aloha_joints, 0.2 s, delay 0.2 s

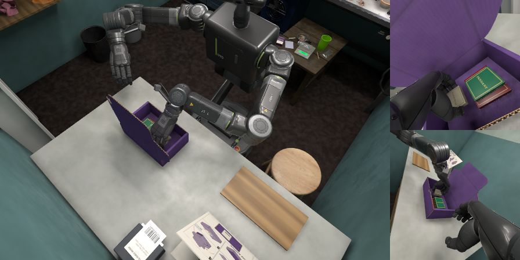R joints 81 62 -45 107 100 -69 -10, 505 -220 1012, 15 20 -97, 59 77 25, 51, tips 14 14 124, 21 80 125, 4 80 125, -12 81 122, -27 83 109. L joints 93 22 -75 96 50 -91 69, 577 34 905, 0 0 -100, -100 -1 0, 44, tips 15 -16 124, 21 -75 125, 4 -75 125, -13 -75 122, -27 -71 109. Torso joints 190. Base. Camera 865 449 1804, -39 -32 -86, -67 74 2
[1.616, 0.376, -1.308, 1.670, 0.876, -1.584, 1.204, 0.46, 0.015, -0.016, 0.124, 0.021, -0.075, 0.125, 0.004, -0.075, 0.125, -0.013, -0.075, 0.122, -0.027, -0.071, 0.109, 1.416, 1.091, -0.792, 1.871, 1.740, -1.204, -0.180, 0.53, 0.014, 0.014, 0.124, 0.021, 0.080, 0.125, 0.004, 0.080, 0.125, -0.012, 0.081, 0.122, -0.027, 0.083, 0.109, 0.190, 0.000, 0.000, 0.000]

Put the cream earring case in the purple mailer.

[1.590, 0.385, -1.347, 1.678, 0.847, -1.542, 1.229, 0.31, 0.015, -0.037, 0.120, 0.021, -0.064, 0.123, 0.004, -0.069, 0.124, -0.012, -0.073, 0.121, -0.027, -0.071, 0.109, 1.415, 1.092, -0.792, 1.871, 1.741, -1.203, -0.181, 0.54, 0.015, 0.013, 0.124, 0.021, 0.080, 0.125, 0.004, 0.080, 0.125, -0.012, 0.080, 0.122, -0.027, 0.083, 0.109, 0.190, 0.000, 0.000, 0.000]
